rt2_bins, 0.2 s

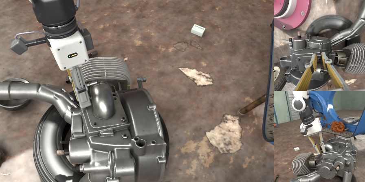R 416 -221 324, -19 -19 -96, 89 37 -25, 18. Camera 24 -275 871, 60 -11 -79, -4 -99 10

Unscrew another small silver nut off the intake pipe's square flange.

0 131 128 128 111 122 54 206
